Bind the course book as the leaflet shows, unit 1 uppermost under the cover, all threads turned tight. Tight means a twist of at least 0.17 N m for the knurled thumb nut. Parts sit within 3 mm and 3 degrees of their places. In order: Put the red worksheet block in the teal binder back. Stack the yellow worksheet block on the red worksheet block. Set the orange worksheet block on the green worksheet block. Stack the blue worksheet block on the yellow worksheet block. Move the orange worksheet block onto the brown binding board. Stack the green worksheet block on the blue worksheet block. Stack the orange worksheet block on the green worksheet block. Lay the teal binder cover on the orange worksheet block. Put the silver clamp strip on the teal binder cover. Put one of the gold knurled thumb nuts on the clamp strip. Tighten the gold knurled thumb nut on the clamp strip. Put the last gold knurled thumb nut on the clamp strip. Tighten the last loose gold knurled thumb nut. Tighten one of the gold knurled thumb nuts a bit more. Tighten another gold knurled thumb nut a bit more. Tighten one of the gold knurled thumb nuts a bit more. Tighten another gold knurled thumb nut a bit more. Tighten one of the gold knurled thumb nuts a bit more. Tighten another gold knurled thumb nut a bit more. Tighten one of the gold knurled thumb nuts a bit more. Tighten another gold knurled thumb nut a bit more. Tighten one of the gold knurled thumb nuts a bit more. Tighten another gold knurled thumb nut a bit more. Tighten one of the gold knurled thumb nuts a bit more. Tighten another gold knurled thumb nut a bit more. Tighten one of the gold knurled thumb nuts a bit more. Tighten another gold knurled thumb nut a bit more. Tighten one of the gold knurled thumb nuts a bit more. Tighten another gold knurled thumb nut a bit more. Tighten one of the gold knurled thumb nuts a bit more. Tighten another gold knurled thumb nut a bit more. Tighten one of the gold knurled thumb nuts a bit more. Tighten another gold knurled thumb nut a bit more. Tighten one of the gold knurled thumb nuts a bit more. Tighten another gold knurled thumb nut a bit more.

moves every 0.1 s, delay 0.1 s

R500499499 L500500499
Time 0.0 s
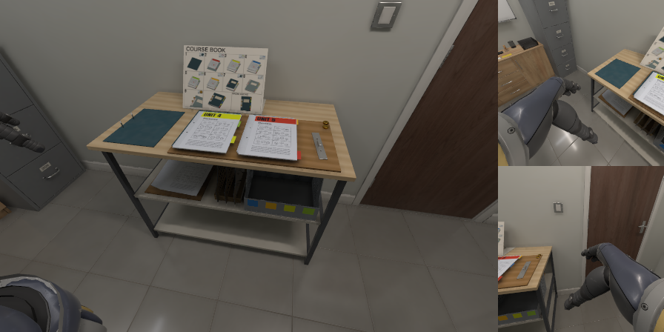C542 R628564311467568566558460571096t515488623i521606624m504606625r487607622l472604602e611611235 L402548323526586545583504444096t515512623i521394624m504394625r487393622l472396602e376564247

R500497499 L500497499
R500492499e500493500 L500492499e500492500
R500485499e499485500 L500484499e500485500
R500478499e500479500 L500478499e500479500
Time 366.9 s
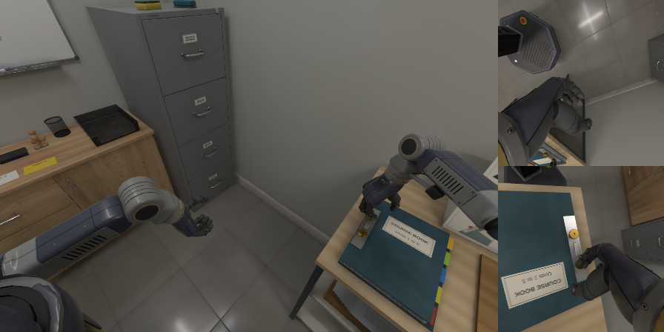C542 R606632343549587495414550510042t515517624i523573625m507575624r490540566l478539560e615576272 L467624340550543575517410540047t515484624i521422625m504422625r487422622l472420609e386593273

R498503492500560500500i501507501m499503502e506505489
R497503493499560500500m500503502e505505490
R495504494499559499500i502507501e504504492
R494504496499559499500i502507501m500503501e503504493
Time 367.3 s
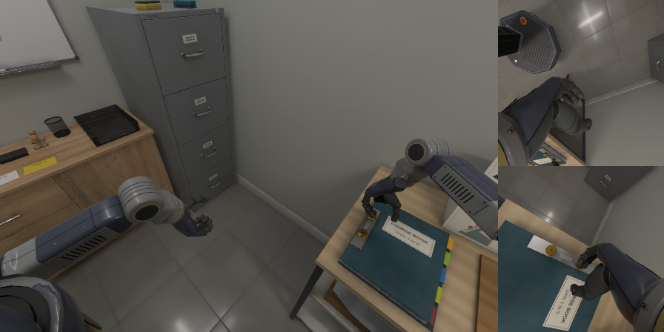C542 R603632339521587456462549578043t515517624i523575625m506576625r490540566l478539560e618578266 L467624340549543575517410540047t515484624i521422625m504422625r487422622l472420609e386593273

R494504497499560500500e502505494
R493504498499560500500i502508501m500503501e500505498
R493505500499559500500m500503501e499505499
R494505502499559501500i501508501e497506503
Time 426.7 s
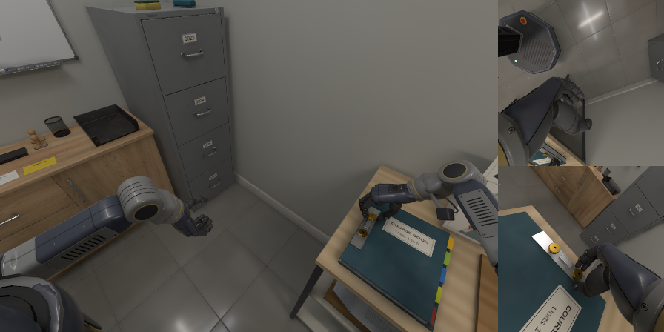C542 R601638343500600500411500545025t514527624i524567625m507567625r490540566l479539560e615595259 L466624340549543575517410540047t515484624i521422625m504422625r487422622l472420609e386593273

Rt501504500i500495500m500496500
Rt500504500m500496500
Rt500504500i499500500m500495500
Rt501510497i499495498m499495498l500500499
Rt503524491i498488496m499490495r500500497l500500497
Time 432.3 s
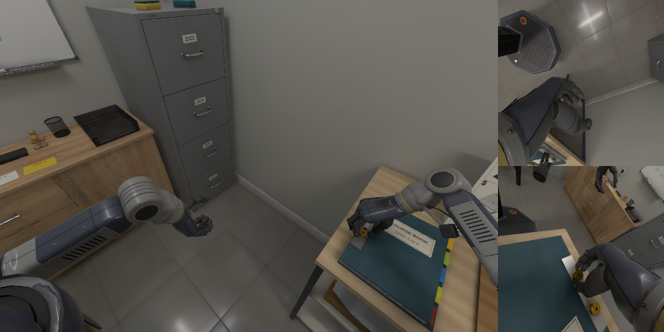C542 R587638328500600499401500516025t515527624i523567626m506567625r490540566l478539560e616598253 L467624340549543575517410540047t515484624i521422625m504422625r487422622l472420609e386593273

Rt500504500i500494500m500495500
hold
Rt500504500i500493500m500495500
Rt500504499i500497499m500498499
Rt502518494i499491496m500492496r500501498l501500498
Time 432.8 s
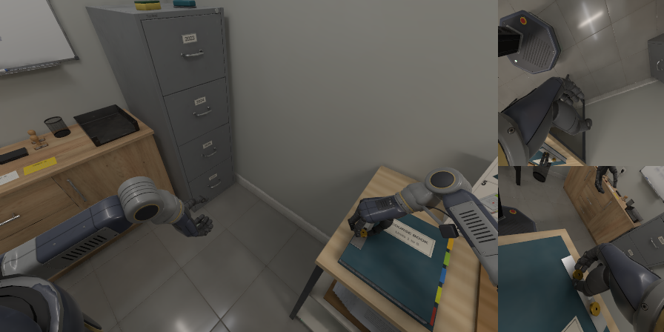C542 R587638328500600499401500516019t515529624i524562626m506563625r490540566l478539560e616598253 L467624340549543575517410540047t515484624i521422625m504422625r487422622l472420609e386593272

Rt503530488i498485494m499486493r500500497
Rt504534485i497482493m499484492r500500497l501500497
Rt504534485m499483492r500500497
Ri496482493r500500497l500500497
Rr500500497
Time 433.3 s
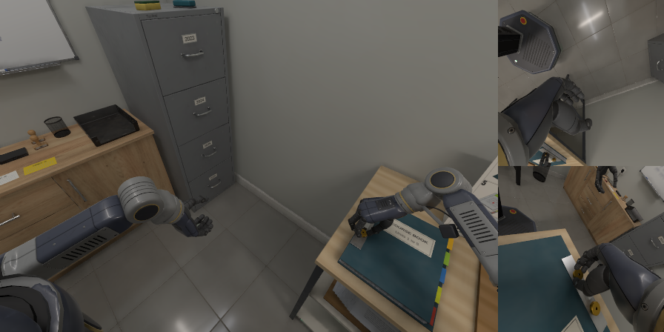C542 R587638328500600499401500516015t515532624i524561625m506563625r490540563l479539557e616598253 L466624340549543575517410540047t515484624i521422625m504422625r487422622l472420609e386593273

Rt504532486r500500497l500500498
Rt504531486i497483493m500484493r500500497l500501498
R500500499501509500500
R500501499501528500500t504530488i497484494m499485494r499501498l500501498e502512474
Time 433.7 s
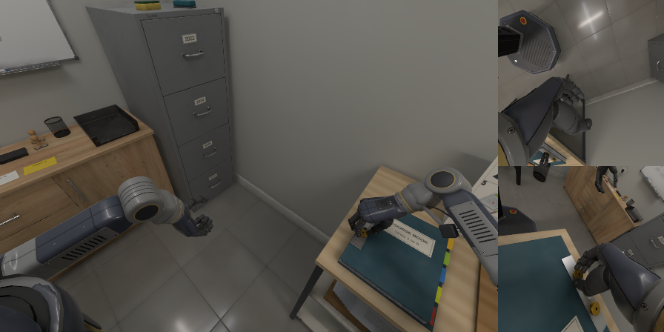C542 R587638328500600499402501518015t515531624i524561625m507562625r491540559l479540553e616599252 L466624340549543575517410540047t515484624i521422625m504422625r487422622l472420609e386593272

R500501499500543500500t504529488m498485493l500501498
R500501499500548500500t507528489i497485495
R501501500501548500500t509526490i497487495r500501499l500501499
R501502501501548500500t511525490
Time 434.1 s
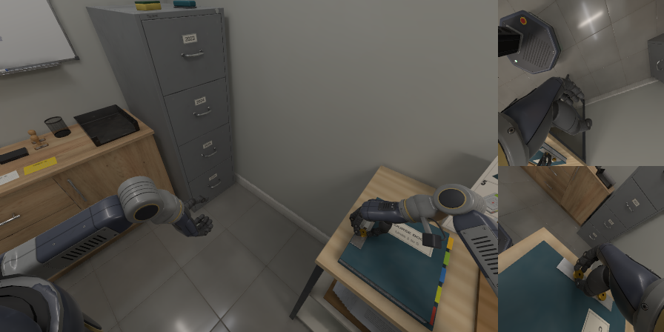C541 R587638329501600499430501571013t510533623i525559625m505564626r490541557l478541552e615607238 L467624340550543575517410540047t515484624i521422625m504422625r487422622l472420609e386593273

R502502501501540501500t510523491i496489495r500502499e491513482
R503504500500521501500t505516494i498492497m501487495
R503504500500507500500
Rt506519493i498491497
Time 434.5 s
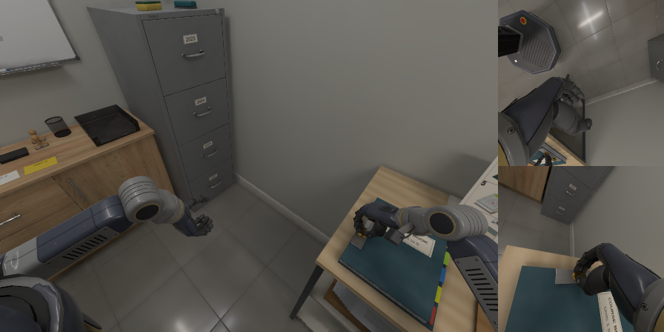C541 R587637329500600500467500594006t512538622i524555624m506562625r490543556l478542551e613610233 L467625340550543575517410540047t515484624i521422625m504422625r487422622l472420609e386593273

Rt505518493
Rt505516494i498493497m499489495
R503505499t504506498i499500499m499494497r500500503l501498502
Rt503494501i500508501m499502499r500499504l501498506
Rt503489502i501511501m500505500r500498508l501498507
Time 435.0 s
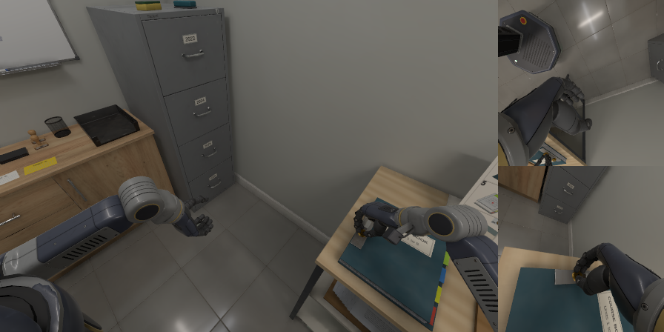C542 R587637329500600501468499595006t512538622i524556624m506562625r490542558l479541552e613610233 L467625340550543575517410540047t515484624i521422625m504422625r487422622l472420609e386593273

Rt503488503i501512502m500506501l500499505
R501505498t503486503i499508501m500504501r500499504l500500503
Rt502485503i499502500m500501500r500500502
Rt502484504i499499500
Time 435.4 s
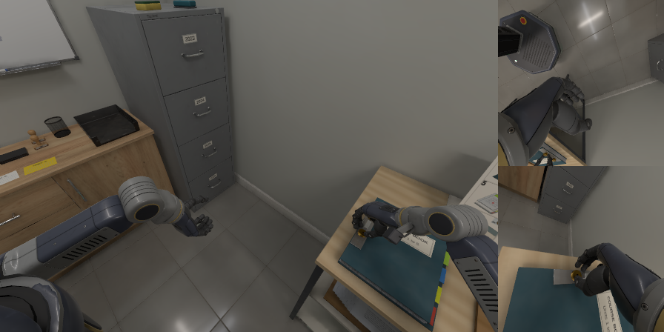C542 R587637329500600501468499595018t514535622i524568626m506567625r490540565l479539559e613610233 L467625340549543575517410540047t515484624i521422625m504422625r487422622l472420609e386593273

R501503497t503482504r500500501
R501499497t503481504
R505496501499495500500t502483503
R511490509500487500500t499503500
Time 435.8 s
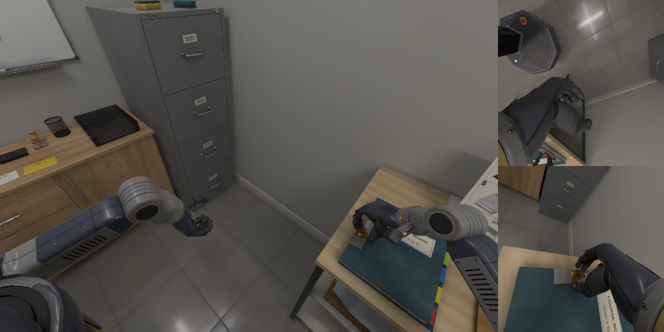C542 R587637329500600500468500595031t517520626i524567626m506567625r490541566l479539559e613610233 L467625340549543575517410540047t515484624i521422625m504422625r487422622l472420609e386593273

R518491518500478500500t498509499
R525496526500469500500t498510498
R526498527500468500500
R521498522501474500500
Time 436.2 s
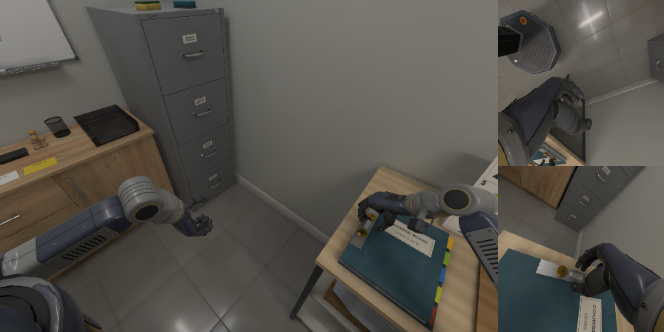C542 R595634336500600499440501580027t515524625i524567626m506567625r490540566l479539559e617602243 L467624340549543575517410540047t515484624i521422625m504422625r487422622l472420609e386593273

R513499514501483500500
R505499505501492500500
hold
hold
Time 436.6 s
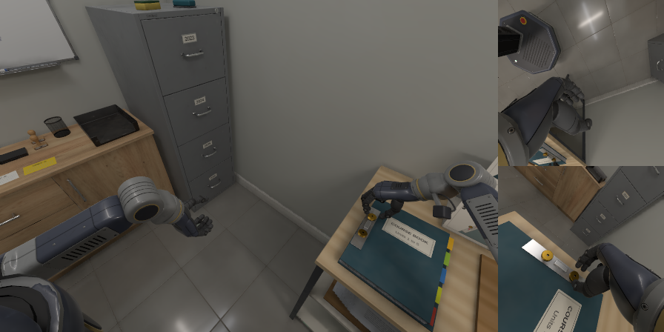C542 R600634343500600500420499560025t515527624i524567626m506567625r490540566l479539559e617596255 L466624340549543575517410540047t515484624i521422625m504422625r487422622l472420609e386593272

hold
R500505499500495500500
R500509499499490499500
R500509499500492499500
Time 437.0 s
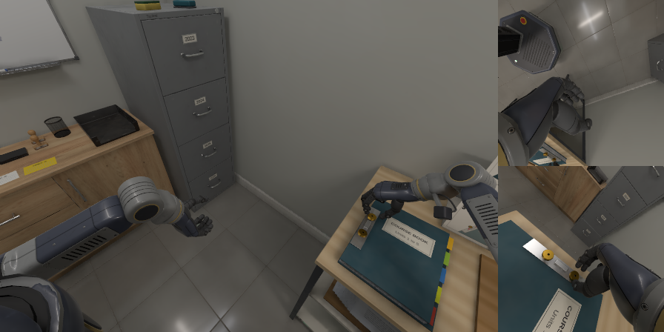C542 R601635343500600500419500558025t515527624i524567626m506567625r490540566l479539559e616596256 L466624340549543575517410540047t515484624i521422625m504422625r487422622l472420609e386593273

R500508499500497500500
R500505499
hold
hold
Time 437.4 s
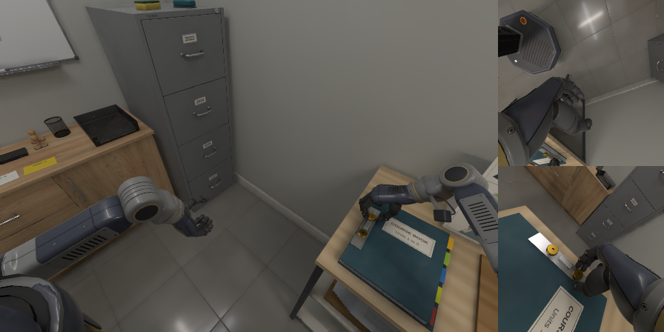C542 R601638343500600500415500552025t515527624i524567626m506567625r490540566l479539559e615596257 L466624340549543575517410540047t515484624i521422625m504422625r487422622l472420609e386593272

Rt500503500i500495500m500496500
Rt500509500i500494500m500495500
Rt500504500i500494500m500495500
Rt501504499i500496499m500497499
Rt502518493i498490496m499491496r500500498l500500498
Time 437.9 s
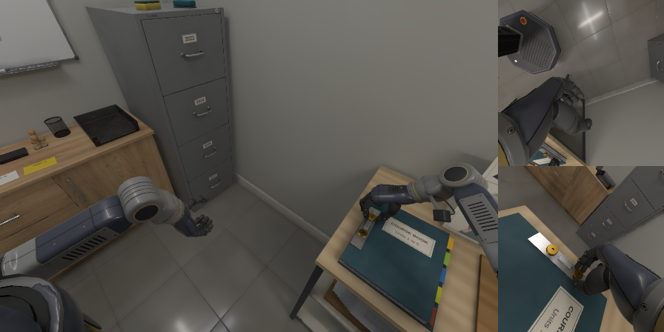C542 R601638343500600500415500552019t515529625i524563626m506564626r490540566l479539559e615596257 L467624340549543575517410540047t515484624i521422625m504422625r487422622l472420609e386593272

Rt503531487i497484494m499486493r500500497
Rt504534485i497483493m499484492l501500497
Rt504534485i497481493m500484493r500500497
Rt503533485r500500497l501501498
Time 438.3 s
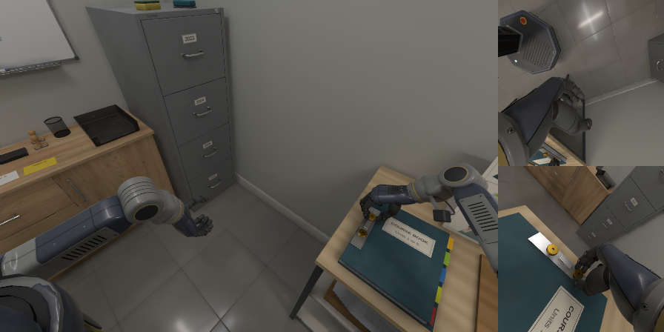C542 R601638343500600500415500552016t516532624i524562625m505562624r490540563l479540557e615596257 L466624340549543575517410540047t515484624i521422625m504422625r487422622l472420609e386593272

Rl500500498
Rr500500497l500500498
Rt503532486i497482493m499485493l500500498
R499499499500503500500t502531486r500501497l500501498
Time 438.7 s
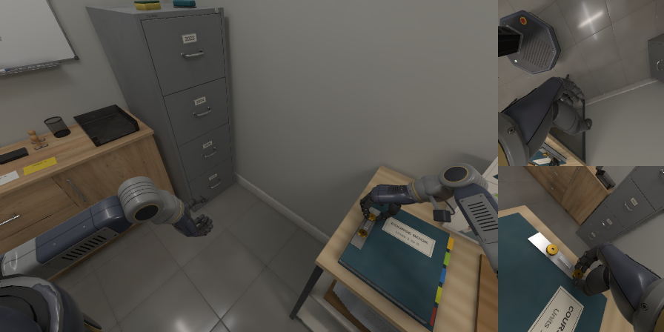C542 R601638343500600500415500552016t516531624i523562626m506562625r490540559l479540554e615596257 L466624340549543575517410540047t515484624i521422625m504422625r487422622l472420609e386593272

R500499499500518500500t502530487i498483493m499486493l500501498e504505484
R500500499500535499500
R500500499501543499500t504529488i498484494m500486494r500501498l500501498
R500500499501544500500
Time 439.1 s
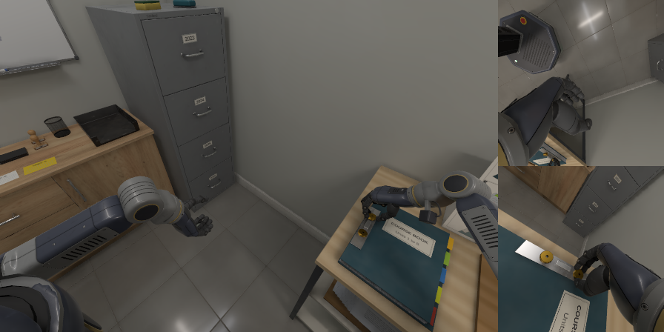C542 R601638343501600499438501579015t511532623i525560625m506563625r490541557l478541552e617599251 L467624340549543575517410540047t515484624i521422625m504422625r487422622l472420609e386593273

R501500500500545500500t510528489i496487495m499484493r499501499
R501500500500542500500t514527489r499501500e497508490
R502500500501527500500t516525490
Rt518524491
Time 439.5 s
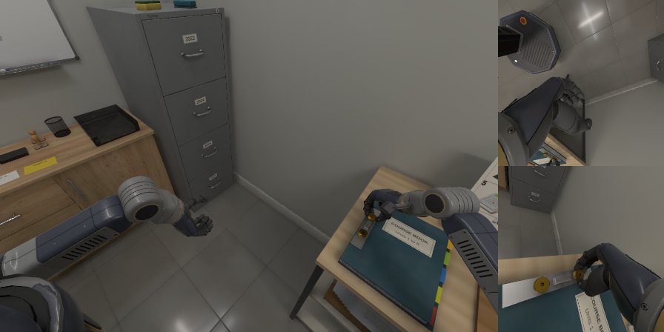C542 R601637344501600501497499600005t509539621i523558624m505560624r490542556l478542551e616605242 L467624340550543575517410540047t515484624i521422625m504422625r487422622l472420609e386593273

R501504498499502501500t508520492i498489496m501488495
hold
Rt508519492m500488495
Rt507513496i498494498m500492497r500500502l500499501
R500505498t506499500i499502500m500500499r500499504l501498505
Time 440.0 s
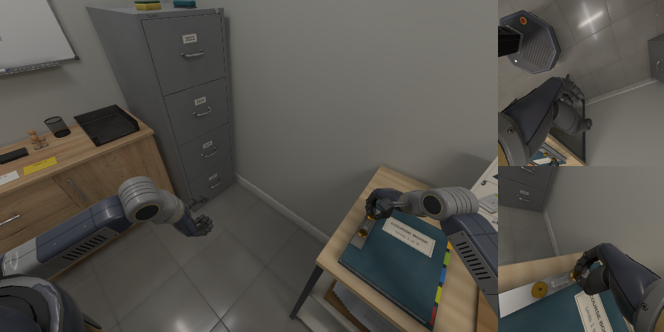C542 R601637344500600501499499600005t510539622i524557624m506560625r490543556l478542551e615605242 L467624340549543575517410540047t515484624i521422625m504422625r487422622l472420609e386593273

Rt505489502i500508501m501506500r500499506l501498508
Rt505487503i500510502m500507501r500499504
R499505498t506486503i500509501m500506501
Rt506484504r500500502l500500502
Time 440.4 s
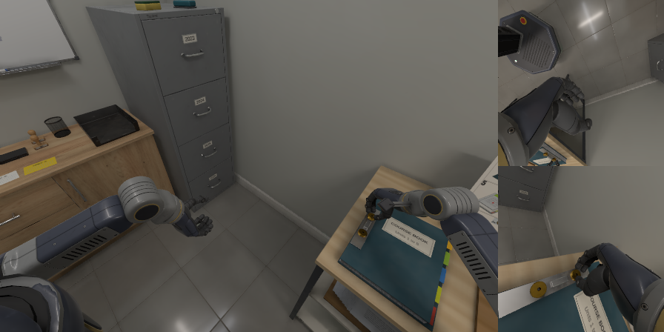C542 R601637344500600501499499600016t512536622i524567626m506567625r490541562l479539558e615605242 L467624340549543575517410540047t515484624i521422625m504422625r487422622l472420609e386593273

Rt506483504i500500499
Rt506482504i500499500r500500502
R498501498r500500502
R499493498500499500500t498503500m500499500
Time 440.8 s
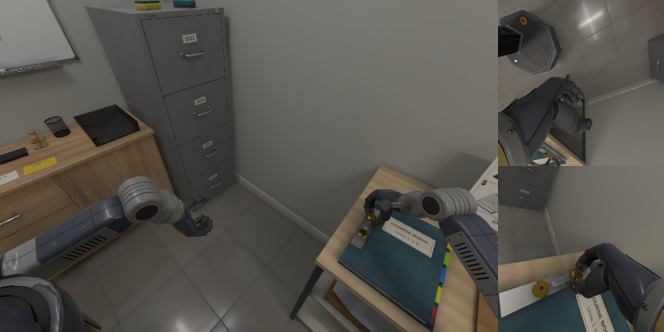C542 R601638343500600500499500600034t518519626i524567625m506567625r490541565l478539560e615605242 L466624340549543575517410540047t515484624i521422625m504422625r487422622l472420609e386593273

R497489496500492500500t497507499r500499501
R494489493500484500500t497507499r500499501
R489492488499473500500t499504499
R486497484499464500500e505492499
